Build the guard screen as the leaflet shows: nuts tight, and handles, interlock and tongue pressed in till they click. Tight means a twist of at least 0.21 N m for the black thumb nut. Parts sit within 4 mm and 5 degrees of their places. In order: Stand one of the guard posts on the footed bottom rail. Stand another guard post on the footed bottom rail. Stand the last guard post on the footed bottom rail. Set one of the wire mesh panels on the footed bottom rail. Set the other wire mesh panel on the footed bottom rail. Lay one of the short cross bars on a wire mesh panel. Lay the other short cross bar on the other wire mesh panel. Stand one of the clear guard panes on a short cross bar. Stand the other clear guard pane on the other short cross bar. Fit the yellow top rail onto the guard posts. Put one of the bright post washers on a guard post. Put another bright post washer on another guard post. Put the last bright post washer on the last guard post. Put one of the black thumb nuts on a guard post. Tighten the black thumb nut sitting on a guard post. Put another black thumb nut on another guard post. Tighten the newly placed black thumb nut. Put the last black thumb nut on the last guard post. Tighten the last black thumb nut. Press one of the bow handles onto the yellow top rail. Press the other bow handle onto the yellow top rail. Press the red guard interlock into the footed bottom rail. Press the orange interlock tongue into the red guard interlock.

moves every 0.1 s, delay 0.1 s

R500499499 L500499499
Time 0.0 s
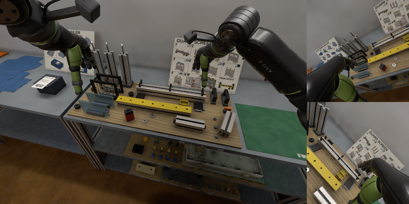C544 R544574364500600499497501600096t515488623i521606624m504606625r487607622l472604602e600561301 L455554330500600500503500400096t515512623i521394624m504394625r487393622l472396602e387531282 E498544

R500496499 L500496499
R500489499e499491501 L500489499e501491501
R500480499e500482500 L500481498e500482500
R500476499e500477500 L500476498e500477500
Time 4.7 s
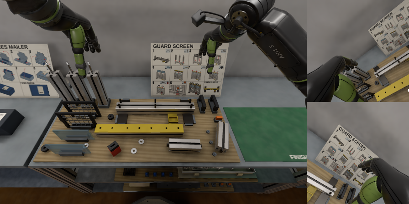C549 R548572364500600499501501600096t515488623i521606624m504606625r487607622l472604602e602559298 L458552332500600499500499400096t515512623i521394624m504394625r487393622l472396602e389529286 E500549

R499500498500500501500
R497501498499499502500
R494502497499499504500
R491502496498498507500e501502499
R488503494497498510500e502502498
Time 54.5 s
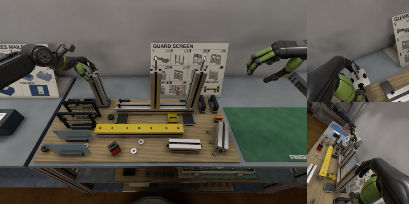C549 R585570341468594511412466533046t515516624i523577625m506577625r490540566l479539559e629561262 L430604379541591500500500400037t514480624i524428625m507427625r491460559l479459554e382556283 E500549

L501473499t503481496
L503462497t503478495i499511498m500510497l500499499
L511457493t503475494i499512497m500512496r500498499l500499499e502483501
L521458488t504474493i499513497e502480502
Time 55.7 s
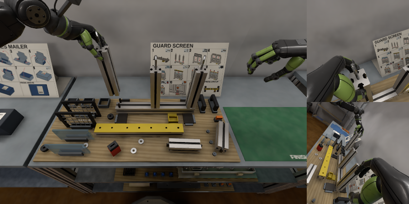C549 R585570341468594511412466533046t515516624i523577625m506577625r490540566l479539559e628560262 L454568368542591500500500400037t515480624i524428625m506428625r490457556l478458551e385541286 E500549

L503510497
L500511498
L498509498
L499507499
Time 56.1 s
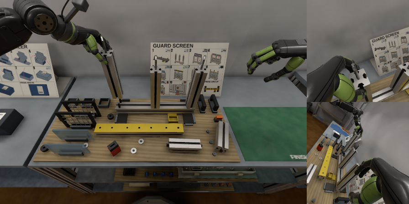C549 R585570341468594511412466533046t515516624i523577625m506577625r490540566l479539559e628560262 L456572367542591500499500400037t515480624i524428625m506428625r490457556l478458551e385542286 E500549

L499507499
L499507499
L499505498e500498500
L499504498e500498500
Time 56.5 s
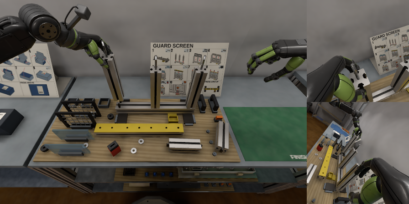C549 R585570341468594511412466533046t515516624i523577625m506577625r490540566l479539559e628560262 L456577367542591500499500400037t515480624i524428625m506428625r490457556l478458551e384543286 E500549

L499501499500500500500
hold
hold
hold
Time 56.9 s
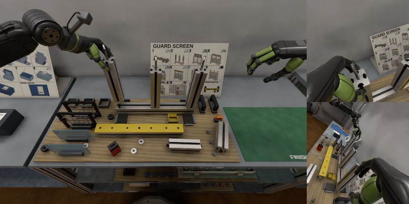C549 R585570341468594511412466533046t515516624i523577625m506577625r490540566l479539559e629560262 L456579367542591500499500400037t515480624i524428625m506428625r490457556l478458551e384544286 E500549

L499499498
L498501499
L497501499
L497501500
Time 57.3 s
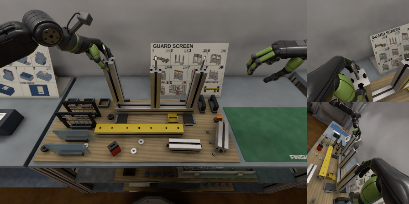C549 R585570341468594511412466533046t515516624i523577625m506577625r490540566l479539559e629560262 L456579367542591500499500400037t515480624i524428625m506428625r490457556l478458551e384544286 E500549

L498501499
L498501499
hold
hold
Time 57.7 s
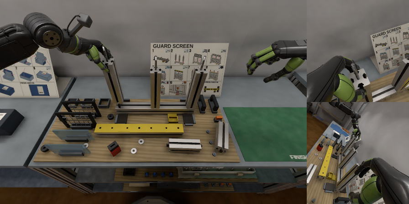C549 R585570341468594511412466533046t515516624i523577625m506577625r490540566l479539559e629560262 L455581367542591500499500400037t515480624i524428625m506428625r490457556l478458551e384545285 E500549

hold
hold
hold
L500498499
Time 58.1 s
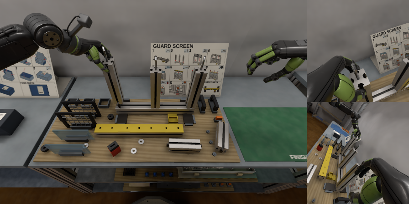C549 R585570341468594511412466533046t515516624i523577625m506577625r490540566l479539559e629560262 L455581367542591500499500400037t515480624i524428625m506428625r490457556l478458551e384545285 E500549

hold
L500498498500499500500
L500498498
L500500498
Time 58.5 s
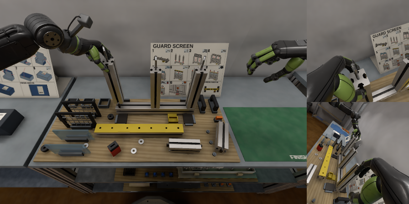C549 R585570341468594511412466533046t515516624i523577625m506577625r490540566l479539559e629560262 L455581367542591500500500400037t515480624i524428625m506428625r490457556l478458551e384545286 E500549

L499504499
L499506499
L499505499
L499502498
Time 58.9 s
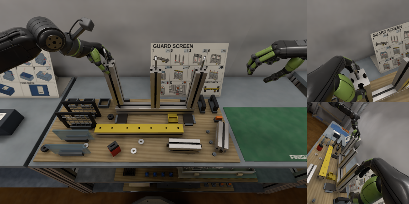C549 R585570341468594511412466533046t515516624i523577625m506577625r490540566l479539559e629560262 L456584367542591500500500400037t515480624i524428625m506428625r490457556l478458551e384546286 E500549

hold
hold
hold
L500503499
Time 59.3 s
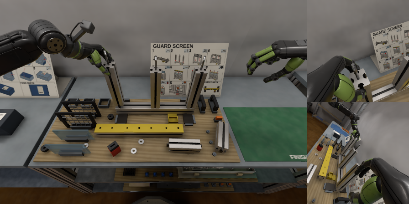C549 R585570341468594511412466533046t515516624i523577625m506577625r490540566l479539559e629560262 L456584367542591500500500400037t515480624i524428625m506428625r490457556l478458551e384546285 E500549

L500508499
L501510499
L501507499
L500505498500500501500
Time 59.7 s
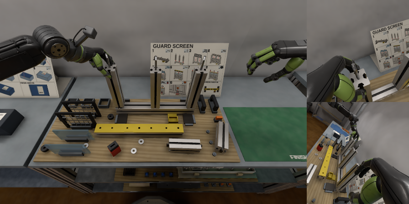C549 R585570341468594511412466533046t515516624i523577625m506577625r490540566l479539559e629560262 L456589367542591500500500400037t515480624i524428625m506428625r490457556l478458551e384548286 E500549

L500504498
hold
L499499499
hold
hold
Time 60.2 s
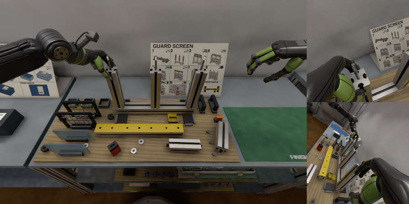C549 R585570341468594511412466533046t515516624i523577625m506577625r490540566l479539559e629560262 L456590367541591500500500400037t515480624i524428625m506428625r490457556l478458551e384548286 E500549

L500500499t502481496i499510498m500510497
Lt501494499i500503499m500503499
Lt500501500i500499500m500499500
Lt500503500i500497500m500497500
L499500499t500504500i500495500m500495500
Lt500507500i500491500m500492500r500500503l500502504
